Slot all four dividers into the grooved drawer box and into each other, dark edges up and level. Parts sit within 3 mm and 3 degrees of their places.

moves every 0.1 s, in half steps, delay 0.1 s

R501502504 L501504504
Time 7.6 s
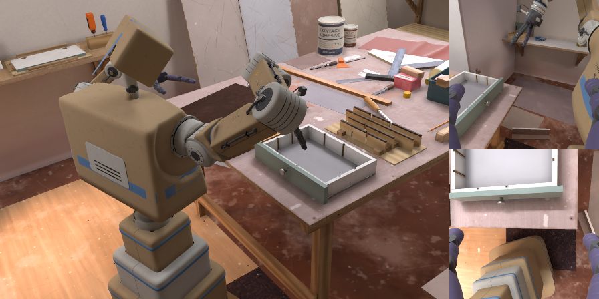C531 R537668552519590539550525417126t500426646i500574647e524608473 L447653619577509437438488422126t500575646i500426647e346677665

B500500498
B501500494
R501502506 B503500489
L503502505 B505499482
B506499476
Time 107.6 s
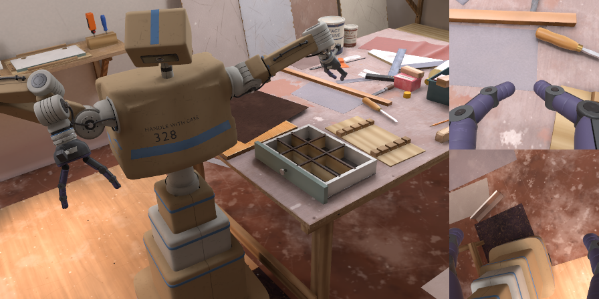C531 R399669487529590468404526485126t500426646i500574647e328610531 L611698722543579543571500429020t500519646i500482647e573627641

hold
hold
hold
hold
hold
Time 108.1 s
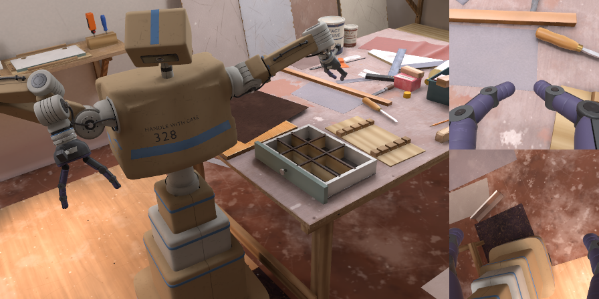C531 R399669487529590468404526485126t500426646i500574647e328610531 L611698722543579543571500429020t500519646i500482647e573627641

done
